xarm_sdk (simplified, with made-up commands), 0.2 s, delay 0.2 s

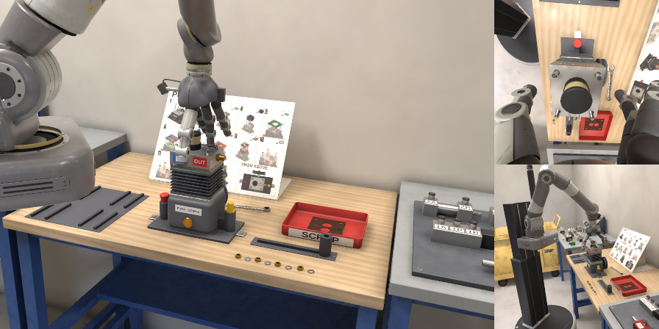R 449 212 993, 0 1 -100, 69 73 0, 148, tips 0 -87 177, 30 124 158, 0 84 179, -30 125 157. Base. Camera 46 -879 1354, 42 85 -33, 90 -43 4
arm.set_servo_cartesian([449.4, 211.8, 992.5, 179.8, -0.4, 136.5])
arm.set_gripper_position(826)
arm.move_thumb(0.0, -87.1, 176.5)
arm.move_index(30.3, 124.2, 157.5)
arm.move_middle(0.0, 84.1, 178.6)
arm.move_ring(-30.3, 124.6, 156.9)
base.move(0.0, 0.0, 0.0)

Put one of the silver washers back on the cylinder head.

arm.set_servo_cartesian([449.1, 210.3, 1051.4, 179.7, -0.4, 135.9])
arm.set_gripper_position(648)
arm.move_thumb(0.0, -72.6, 176.2)
arm.move_index(30.3, 124.2, 157.6)
arm.move_middle(0.0, 65.4, 178.4)
arm.move_ring(-30.3, 123.6, 157.2)
base.move(-0.1, 0.0, 0.0)
